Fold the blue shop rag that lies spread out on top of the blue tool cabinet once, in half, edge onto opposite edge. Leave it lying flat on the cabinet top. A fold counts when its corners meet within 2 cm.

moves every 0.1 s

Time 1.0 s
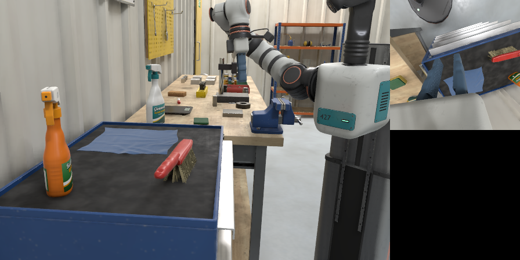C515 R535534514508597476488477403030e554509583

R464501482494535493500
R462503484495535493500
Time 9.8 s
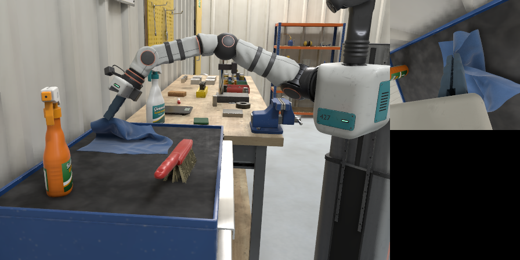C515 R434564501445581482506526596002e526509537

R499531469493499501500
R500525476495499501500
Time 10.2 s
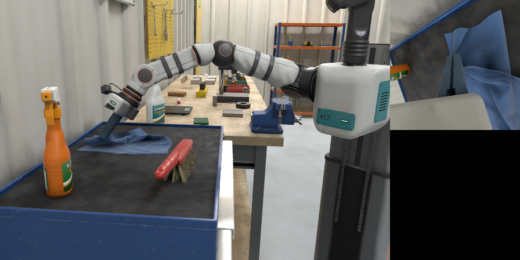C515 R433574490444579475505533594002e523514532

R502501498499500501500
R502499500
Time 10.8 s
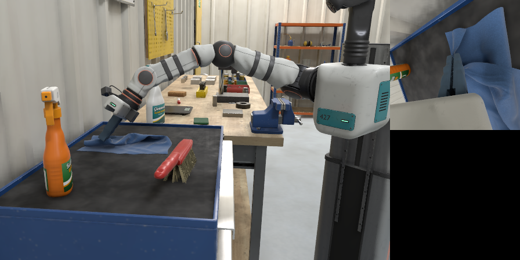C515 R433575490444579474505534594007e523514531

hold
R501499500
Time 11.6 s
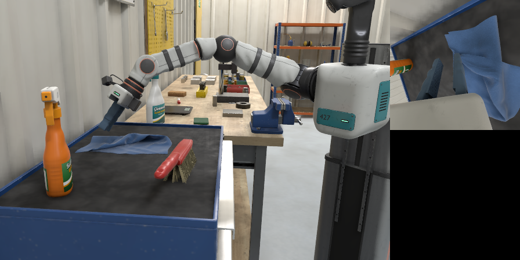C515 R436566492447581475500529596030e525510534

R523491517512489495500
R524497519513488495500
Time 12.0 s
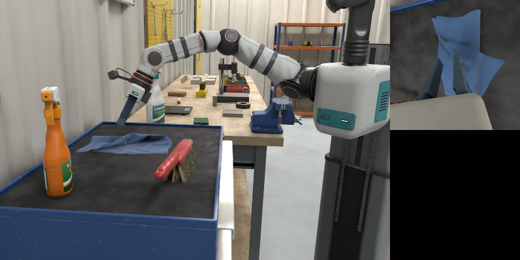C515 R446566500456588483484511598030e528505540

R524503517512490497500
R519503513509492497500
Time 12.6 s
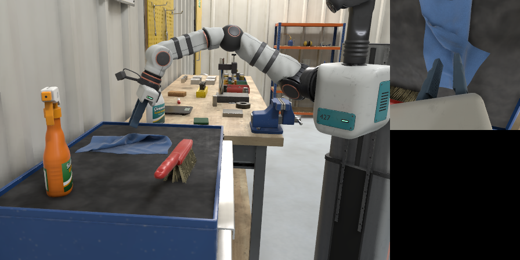C515 R452567505461591489474500597030e531502544

hold
hold
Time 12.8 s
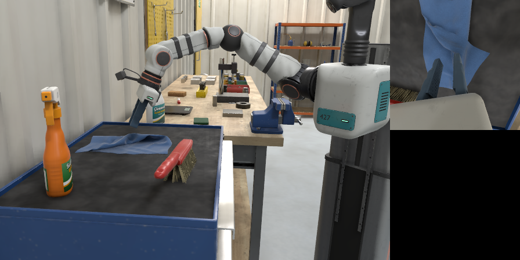C515 R452567505460591490474500597030e531502544

hold
R500500509500499500500
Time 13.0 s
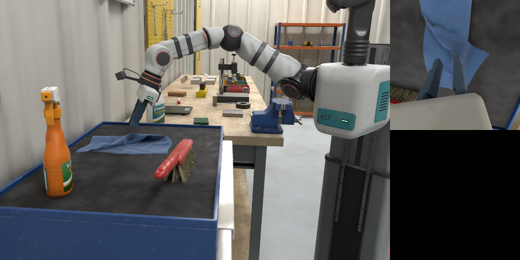C515 R452567506461591490474500596030e531502544

R498500519500498500500
R497502531499497500500
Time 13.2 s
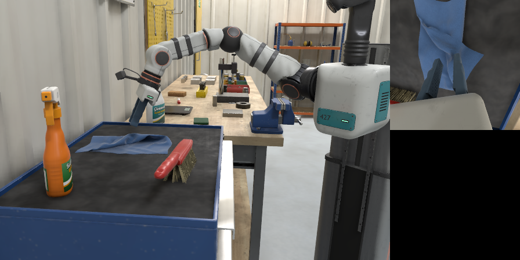C515 R451567511461591489472500596030e531503547

R496505539500497500500
R496510540500496500500
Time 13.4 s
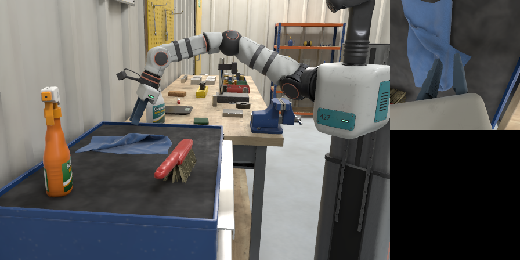C515 R450569520461591487469500595030e531506554

R496515535500496500500
R498520525
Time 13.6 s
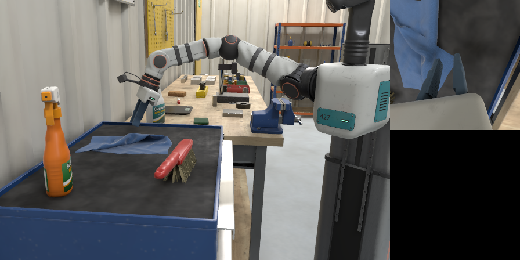C515 R449573528462591485467501594030e531510559

R500522513501499500500
R501517505
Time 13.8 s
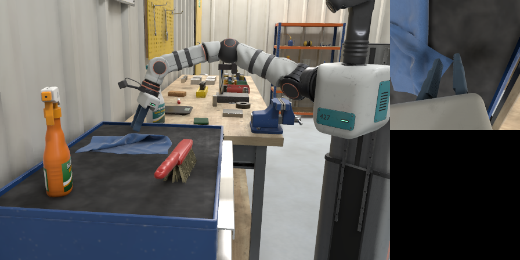C515 R449577530462591486466500594030e531513561

R501512501
R501508499
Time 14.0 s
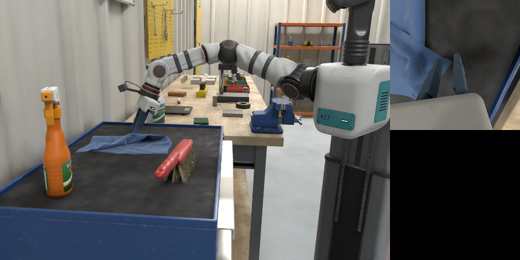C515 R449580530462591486466500594030e531514561

R502506499
R503503496
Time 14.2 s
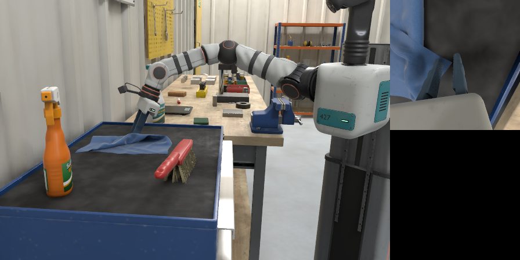C515 R449581530461591486466500594030e530514561

R504501493500500500494
R504501491
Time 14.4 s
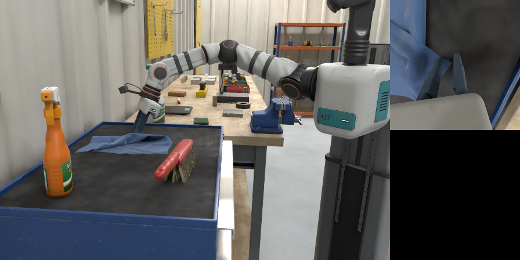C515 R450581528461591486466500594027e530514560

R504501490500500499488
R504501490
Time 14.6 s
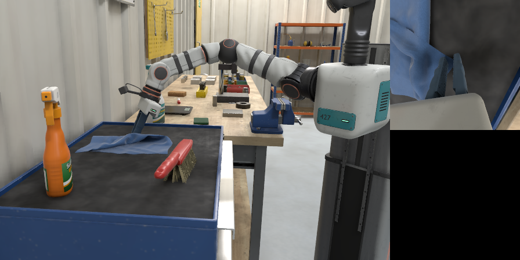C515 R450581526462591486466501594017e530513559

R505501491500500500495
R505501491
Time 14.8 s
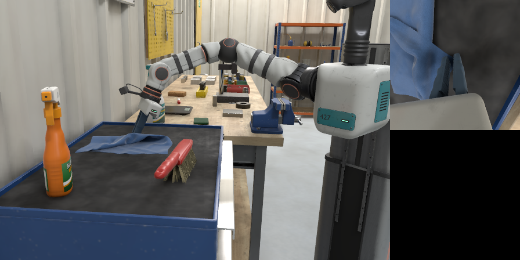C515 R451581524462591486466501594012e530513559

R504501492
R503501494
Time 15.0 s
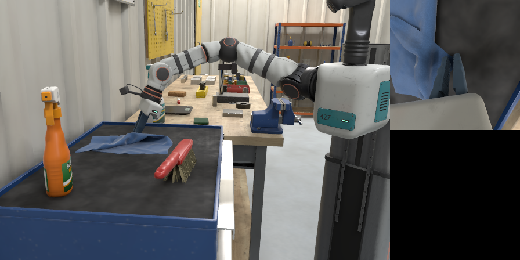C515 R452581523462591486466501594012e530512558

hold
hold
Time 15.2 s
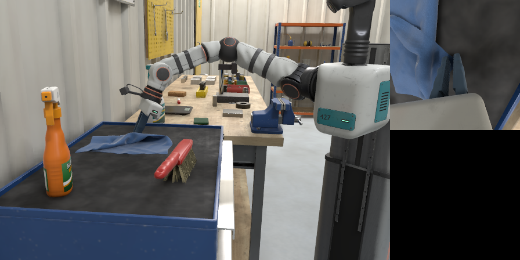C515 R452581522462591486466501594012e530512558

R501501499501500500488
hold
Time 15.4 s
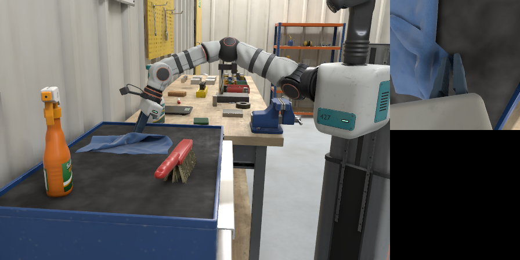C515 R452581522462591486466500594008e530512558

hold
hold
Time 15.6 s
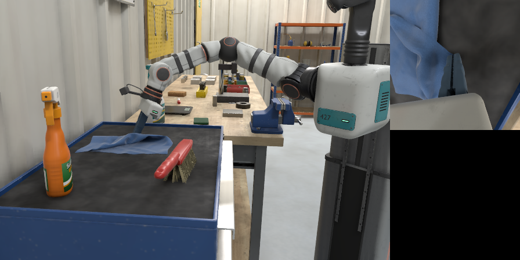C515 R452581522462591486466500594001e530512558

hold
R501497499
R501493498
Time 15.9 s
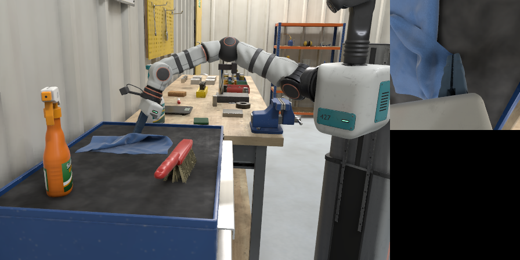C515 R452580522462591486466500594001e530511558

R503487495499499500500
R505482492
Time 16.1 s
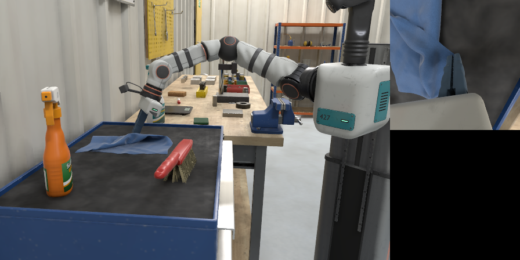C515 R452578521462591485465501594001e531510558

R507483491499498500500
R506487491
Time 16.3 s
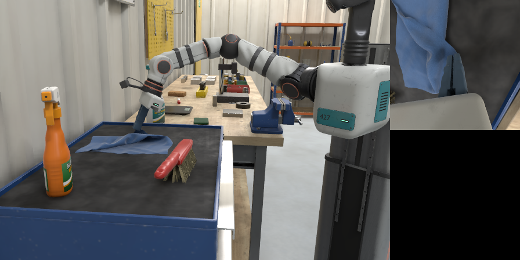C515 R453574519462591484464501593001e531509558

R504493495
R502497498500499500500
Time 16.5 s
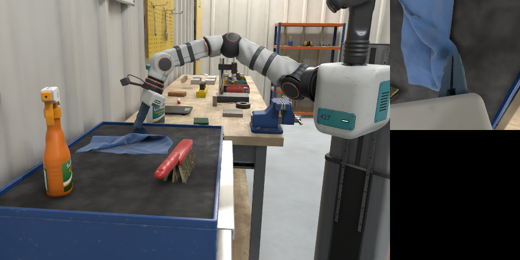C515 R454572518462591484464501593001e532508558

hold
R501500500
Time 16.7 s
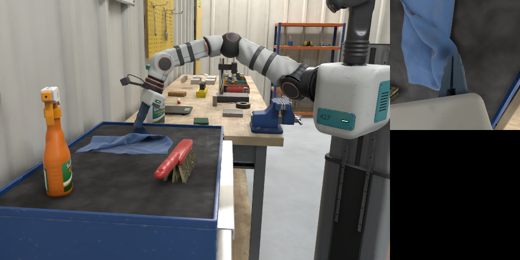C515 R454572518463591484463501593001e532508558

hold
hold
R504494495499499499500
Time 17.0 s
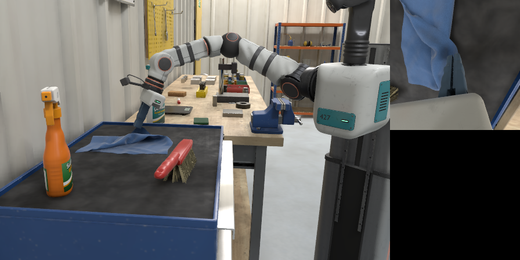C515 R454573518463591484463501593001e532508558

R507489490499497499500
R513483482498495499500
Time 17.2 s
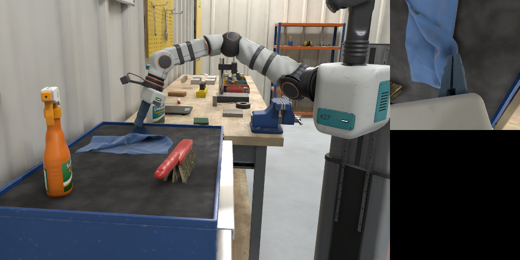C515 R455570516464591482461503592001e532507557

R517479474497493499500
R520479469497492499500
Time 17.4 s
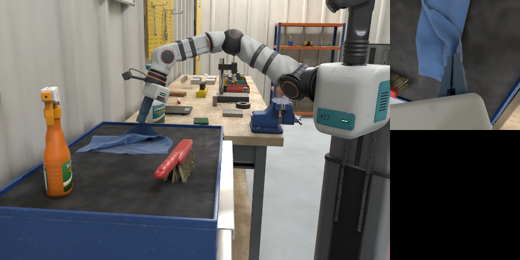C515 R458566511465591478457505590001e533504557

R521481467496492498500
R521485466496492498500
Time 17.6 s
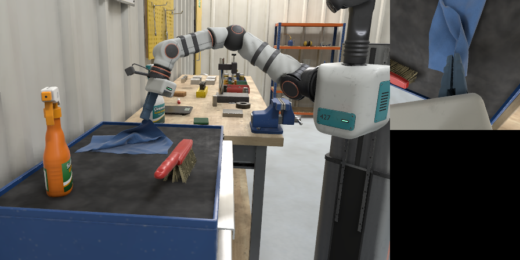C515 R463562503468591474451507587001e535501555

R521490465496492498500
R521499465496492497500
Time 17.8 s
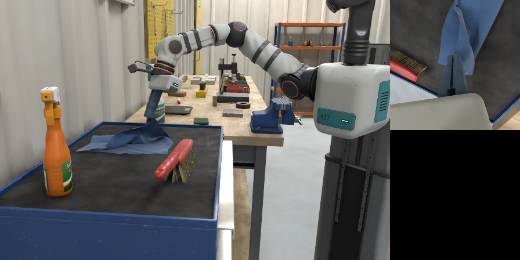C515 R467559496471591470447510584001e535498552

R520508466497492497500
R517519471497492498500
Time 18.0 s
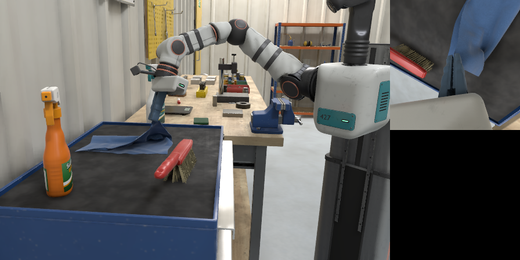C515 R471561488475591467442513580001e535497549

R514526477496492498500
R511527485497494498500
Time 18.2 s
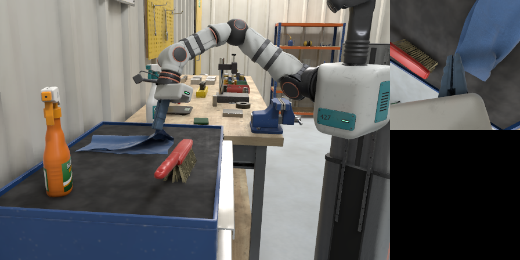C515 R474567483478591464438516577001e534498546

R508523492498497499500
R506517495
